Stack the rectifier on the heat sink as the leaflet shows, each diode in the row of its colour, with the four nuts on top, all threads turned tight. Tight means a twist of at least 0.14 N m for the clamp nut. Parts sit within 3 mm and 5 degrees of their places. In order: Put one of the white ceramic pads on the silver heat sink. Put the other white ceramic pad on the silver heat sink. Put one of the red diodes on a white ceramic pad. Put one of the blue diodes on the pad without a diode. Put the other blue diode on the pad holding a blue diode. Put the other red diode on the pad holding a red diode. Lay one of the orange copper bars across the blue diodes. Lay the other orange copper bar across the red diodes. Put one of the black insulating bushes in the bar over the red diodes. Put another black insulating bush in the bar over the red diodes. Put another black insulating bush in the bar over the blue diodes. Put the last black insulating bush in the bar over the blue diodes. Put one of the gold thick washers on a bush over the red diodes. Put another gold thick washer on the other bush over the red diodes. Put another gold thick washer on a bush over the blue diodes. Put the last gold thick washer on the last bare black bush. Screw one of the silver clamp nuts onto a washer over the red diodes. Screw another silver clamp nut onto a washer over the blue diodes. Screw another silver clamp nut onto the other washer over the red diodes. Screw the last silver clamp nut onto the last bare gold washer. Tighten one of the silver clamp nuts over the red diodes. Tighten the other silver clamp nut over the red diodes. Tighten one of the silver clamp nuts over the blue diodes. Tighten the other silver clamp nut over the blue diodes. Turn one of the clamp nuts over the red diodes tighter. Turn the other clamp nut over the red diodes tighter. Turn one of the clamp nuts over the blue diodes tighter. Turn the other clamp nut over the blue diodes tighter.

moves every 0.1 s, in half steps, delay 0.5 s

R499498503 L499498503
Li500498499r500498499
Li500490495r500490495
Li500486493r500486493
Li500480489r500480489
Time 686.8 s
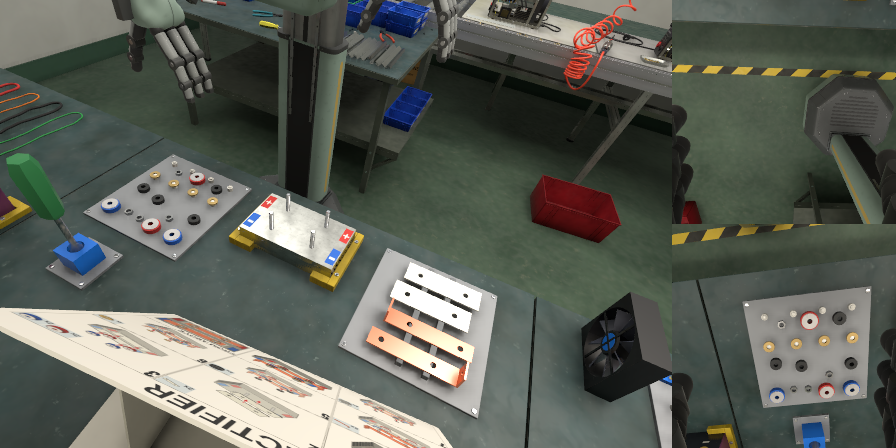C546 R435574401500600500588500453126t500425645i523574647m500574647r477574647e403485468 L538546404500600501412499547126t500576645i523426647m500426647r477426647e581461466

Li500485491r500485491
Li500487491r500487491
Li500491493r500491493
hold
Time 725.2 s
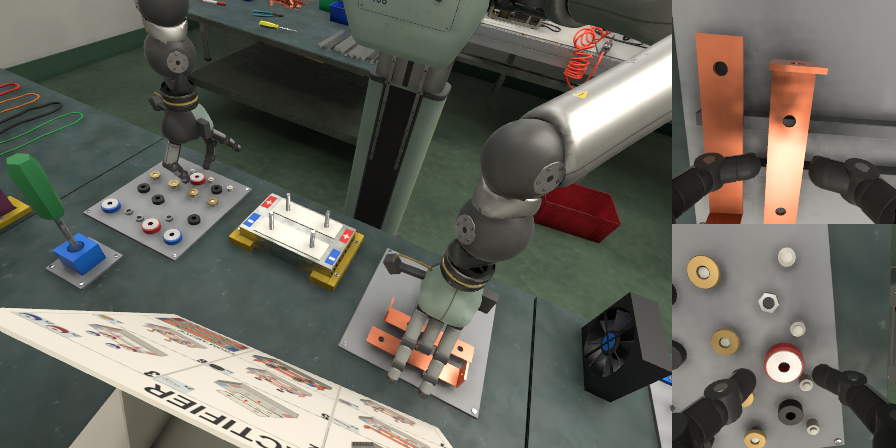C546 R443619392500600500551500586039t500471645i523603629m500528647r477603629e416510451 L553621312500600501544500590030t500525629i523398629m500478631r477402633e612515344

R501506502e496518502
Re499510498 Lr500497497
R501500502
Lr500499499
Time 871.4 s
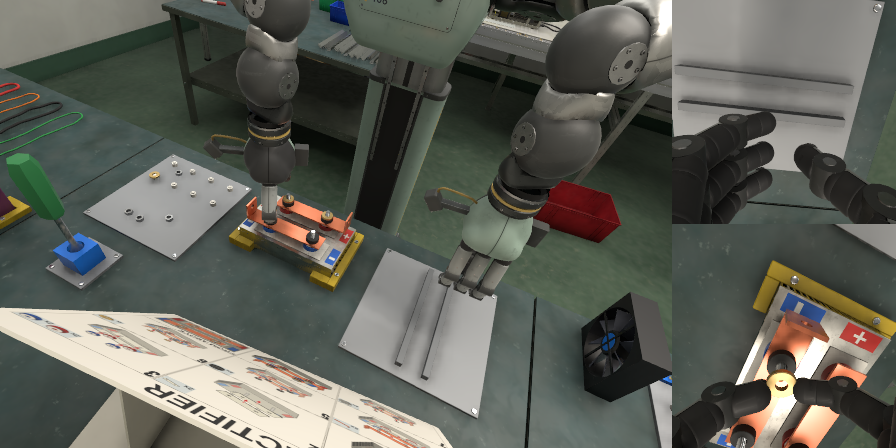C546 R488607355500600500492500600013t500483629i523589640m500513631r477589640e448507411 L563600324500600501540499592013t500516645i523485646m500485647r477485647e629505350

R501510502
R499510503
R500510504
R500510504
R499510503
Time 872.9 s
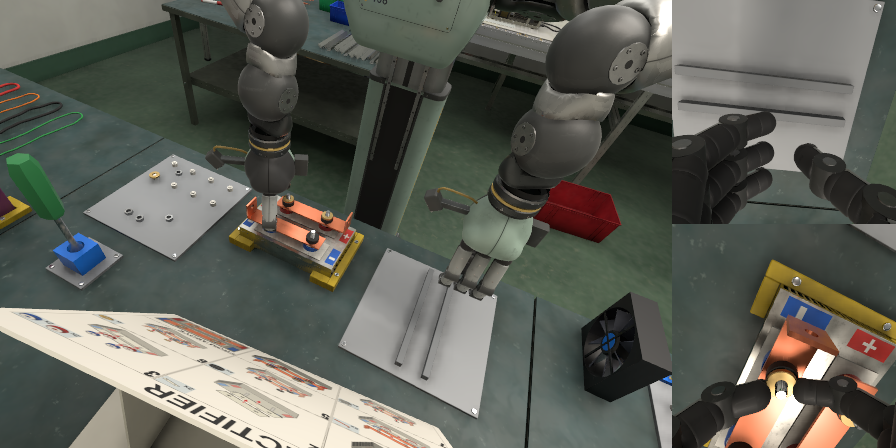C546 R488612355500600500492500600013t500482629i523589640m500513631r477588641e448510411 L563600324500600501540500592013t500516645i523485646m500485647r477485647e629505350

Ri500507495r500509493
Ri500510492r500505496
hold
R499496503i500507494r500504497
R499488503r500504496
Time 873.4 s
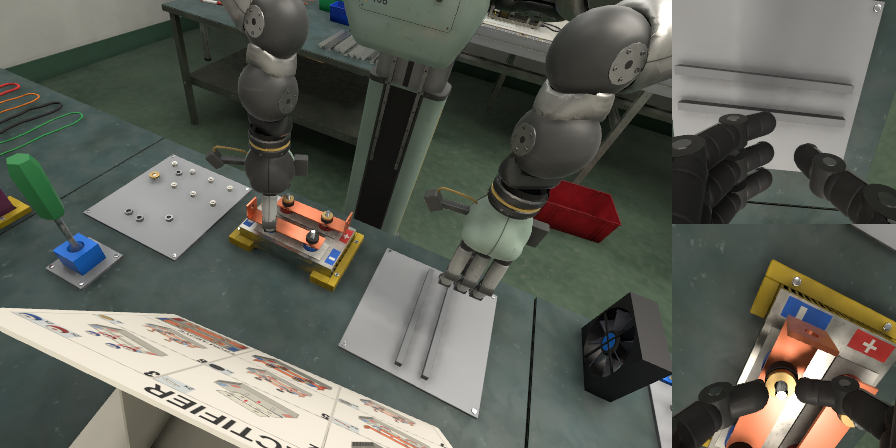C546 R488612355500600500492500600017t500481629i523589640m500515631r477590639e448510411 L563600324500600501540499592013t500516645i523485646m500485647r477485647e629505350

R499474503i500502498r500504496
R500458504
R478456516t500497500i500502498m500504500
R444470533500502500500t500496500
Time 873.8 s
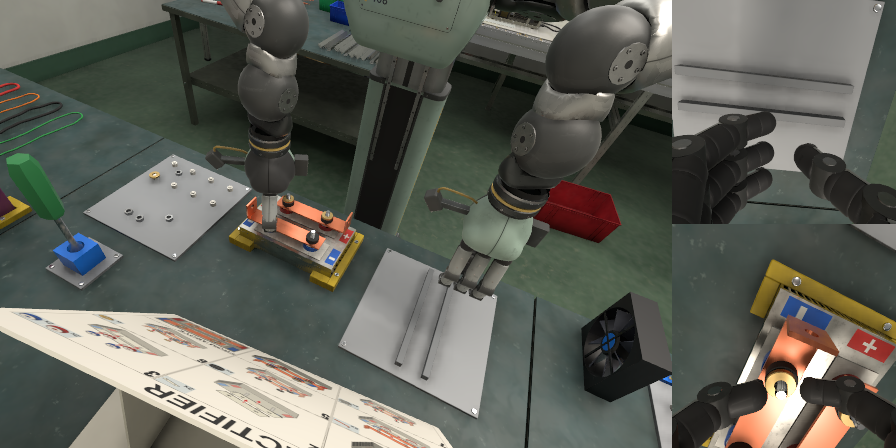C546 R488612355500600500492500600020t500480629i523597634m500518631r477597634e448510411 L563600324500600501540499592013t500516645i523485646m500485647r477485647e629505350

R423486544500504500500i500503497
R413496550500504500500
R411498551
R412500553500504500500e450496561
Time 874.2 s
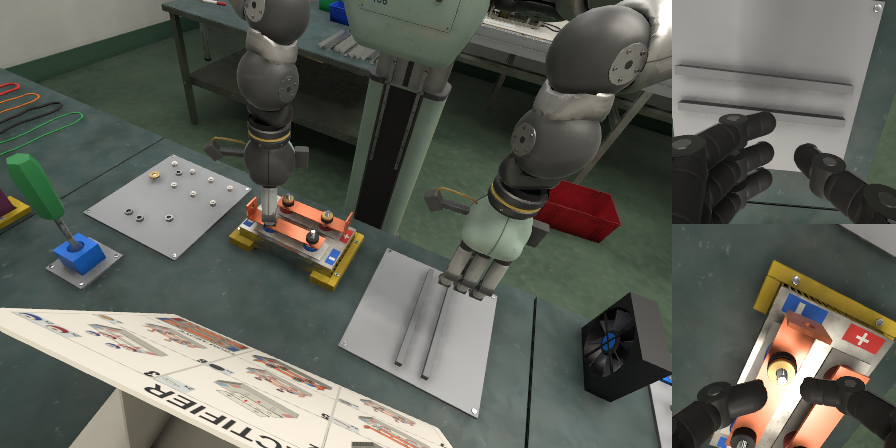C546 R488606355500600500492500600020t500480629i523601631m500518631r477598633e448507412 L563600323500600501540499592013t500516645i523485646m500485647r477485647e629505350

R414500552e456496560
R415498550500504500500e459500561
R411500551
R415500550500504500500
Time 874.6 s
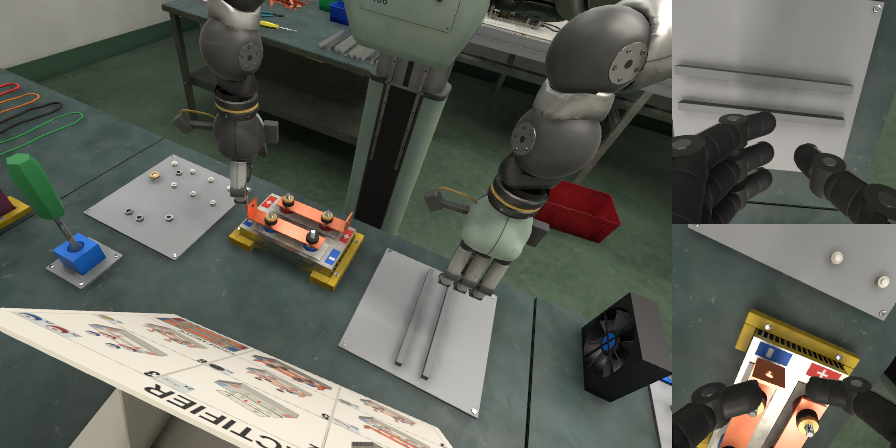C546 R473602364500600500495500600027t500477629i523601631m500521631r477598633e436504422 L563600324500600501540499592013t500516645i523485646m500485647r477485647e629505349

R413502550
R415506550501504502500
R423522544
R435548536e486522528
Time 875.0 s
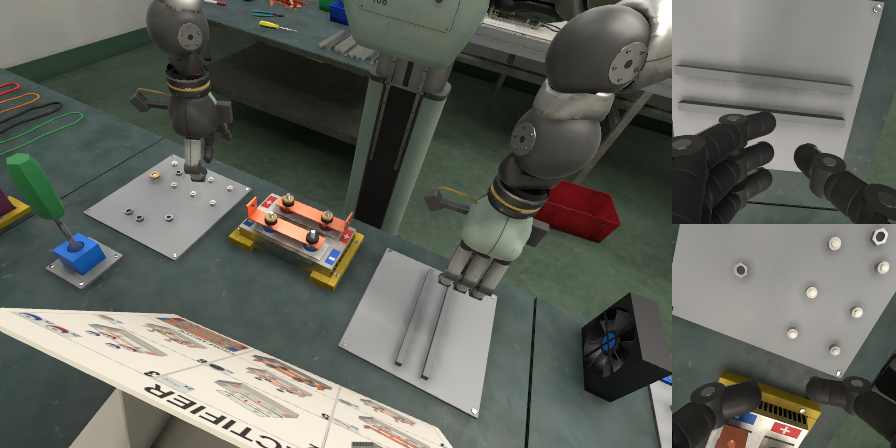C546 R456602373500600500497500600027t500477629i523601631m500522631r477598633e424503438 L563600324500600501540499592013t500516645i523485646m500485647r477485647e629505350

R455568526500502500500e491528510
R471576519
R483562512
R491538508
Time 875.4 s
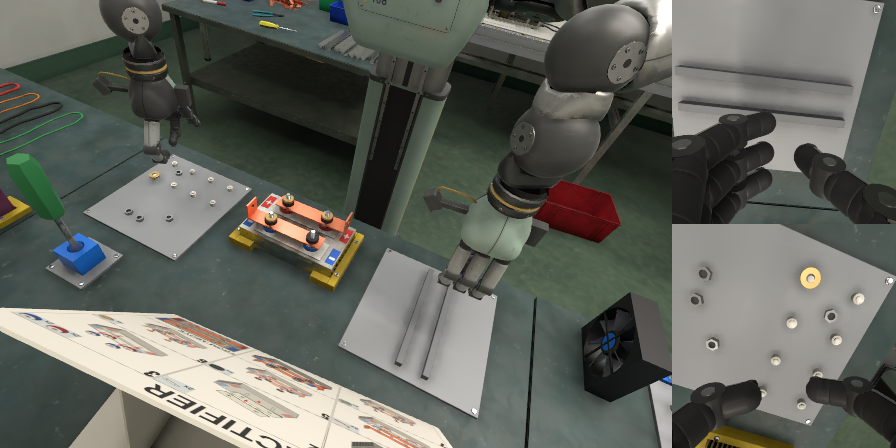C546 R434603385501600500500500600027t500477629i523600631m500522631r477598633e417505453 L563600324500600501540500592013t500516645i523485646m500485647r477485647e629505350

R496518506e497518499
hold
hold
hold
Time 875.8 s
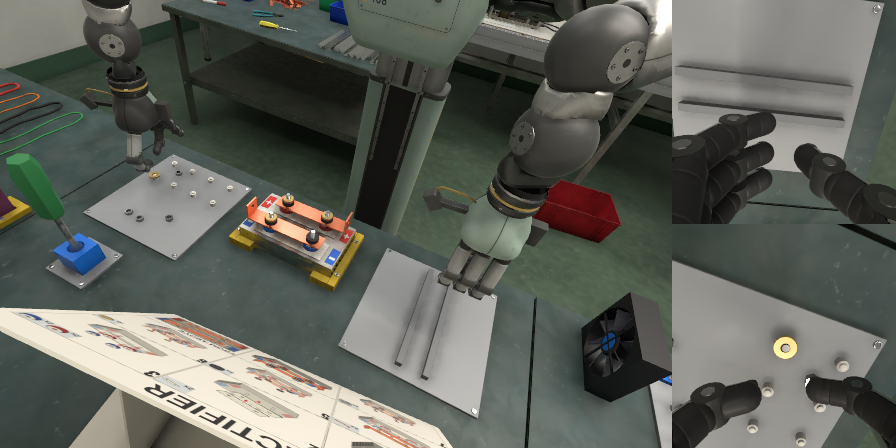C546 R423617391501600500501500600027t500477629i523600631m500522631r477598633e414512457 L563600324500600501540500592013t500516645i523485646m500485647r477485647e629505350

hold
hold
R503498501
R504498500
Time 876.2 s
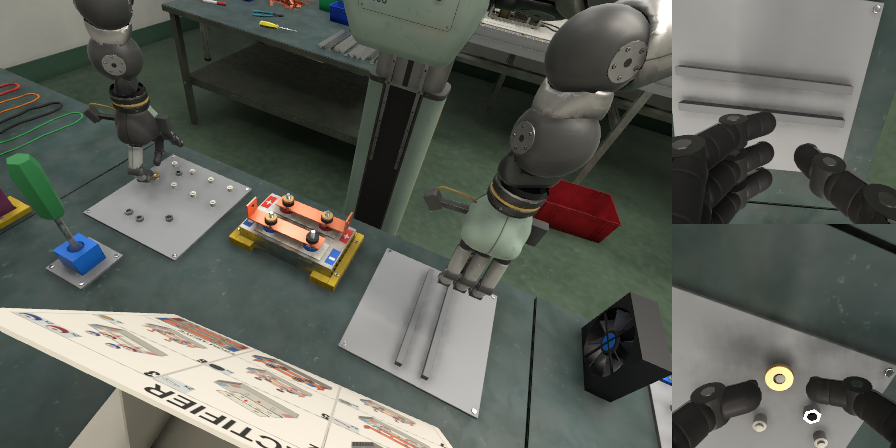C546 R421623393500600500501500600027t500477629i523600631m500522631r477598633e413515457 L563600324500600501540500592013t500516645i523485646m500485647r477485647e629504349

hold
hold
hold
R501500502
R500504500
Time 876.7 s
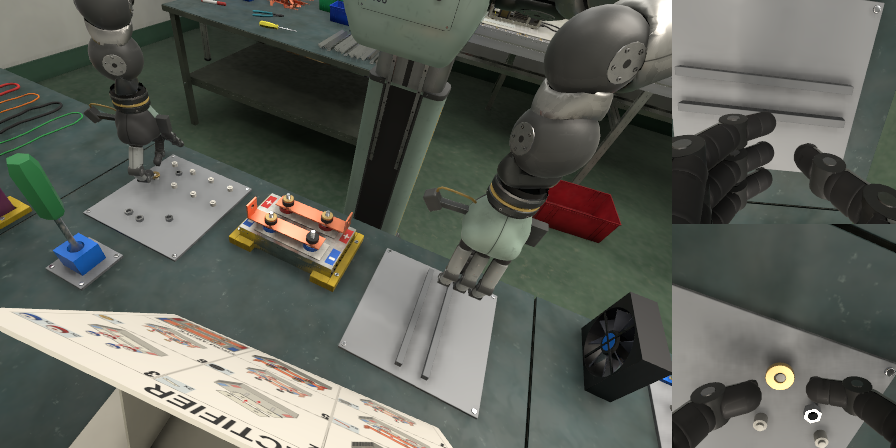C546 R421623392500600500501500600027t500477629i523600631m500522631r477598633e413515457 L563600324500600501540499592013t500516645i523485646m500485647r477485647e629504349

R500506500
R501508502
R501508502
R501506502
R501504502
hold
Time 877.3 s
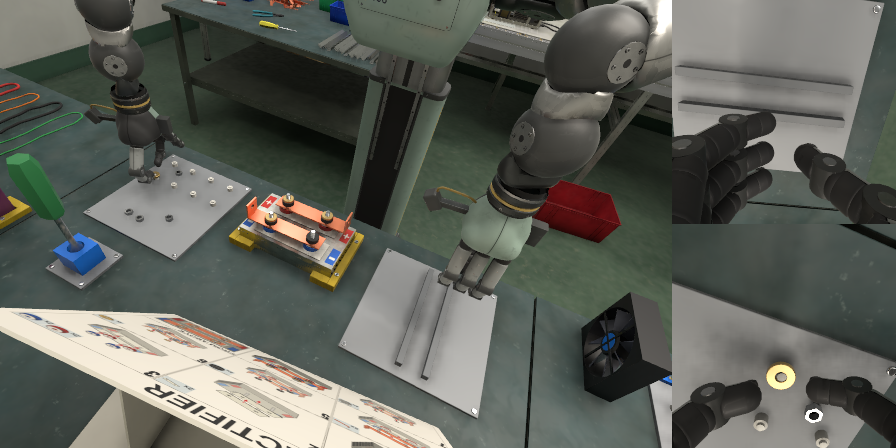C546 R421624392500600500501500600027t500477629i523600631m500522631r477598633e413516457 L563600324500600501540500592013t500516645i523485646m500485647r477485647e629504349

hold
Rt500503500i500502498m500497500
Rt500506500m500494500
hold
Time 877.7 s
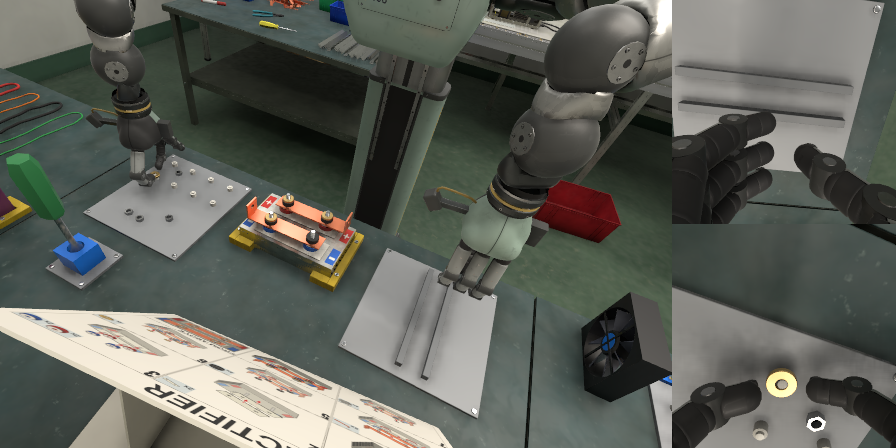C546 R421625392500600500501500600027t500477629i523600631m500522631r477598633e413516456 L563600324500600501540500592013t500516645i523485646m500485647r477485647e629504349

Rm500494499
Rt500503500m500494499
Rt500503500
Rt500499499m500498499
Rt500500498i500499500m500496497r500501499
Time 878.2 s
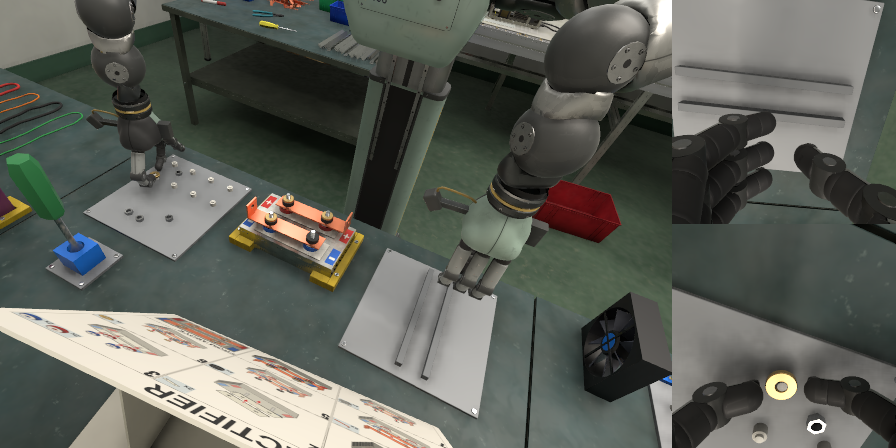C546 R421626392500600500501500600023t500479629i523600632m500519631r477598633e413517456 L563600324500600501540499592013t500516645i523485646m500485647r477485647e629504349

Ri500497502r500499501
Rt500503499i500497503m500496499r500498502
Ri500499501r500498501
Rr500498501
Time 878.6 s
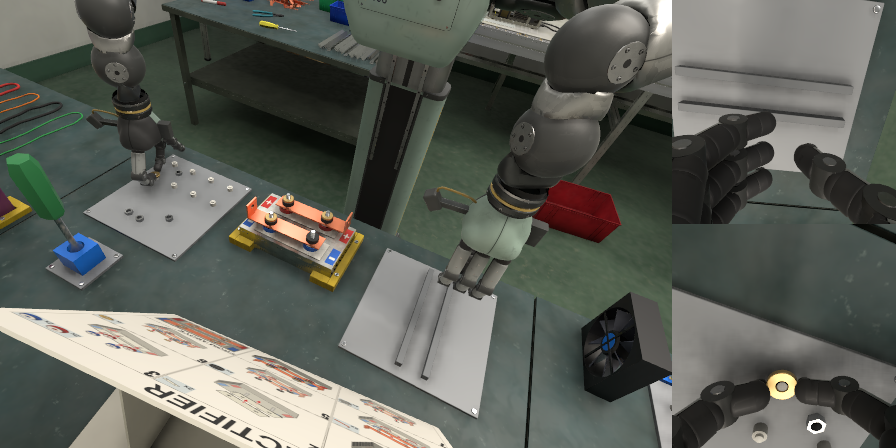C546 R421626392500600500501500600015t500482630i523600632m500514631r477598633e413517456 L563600324500600501540500592013t500516645i523485646m500485647r477485647e629504349

Ri500499500r500498501
R501498502i500499501r500495503
R501486502r500494504
R503470501i500497502r500494504
